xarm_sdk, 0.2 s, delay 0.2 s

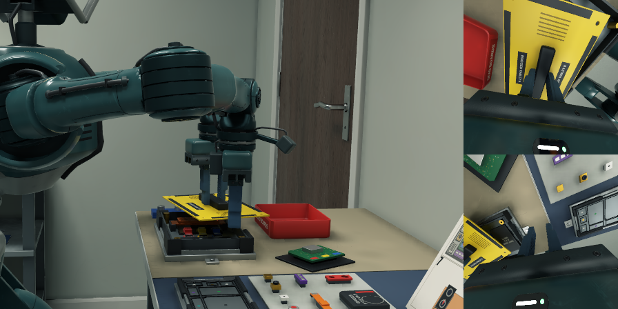R 387 -186 95, 0 0 -100, -17 -99 0, 23. L 388 42 83, 1 1 -100, -97 -22 -1, 23. Base. Camera 160 -1318 371, 19 97 -14, 98 -19 3
right.set_servo_cartesian([387.2, -186.2, 95.2, 179.8, 0.1, -9.6])
right.set_gripper_position(174)
left.set_servo_cartesian([388.4, 42.0, 83.2, -179.4, 0.5, -77.1])
left.set_gripper_position(179)
base.move(0.0, 0.0, 0.0)

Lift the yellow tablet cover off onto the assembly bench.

right.set_servo_cartesian([374.9, -99.3, 95.0, 179.7, 0.1, -5.3])
right.set_gripper_position(336)
left.set_servo_cartesian([439.6, 105.8, 84.3, -179.2, 0.2, -54.0])
left.set_gripper_position(73)
base.move(-0.1, -0.1, 0.0)
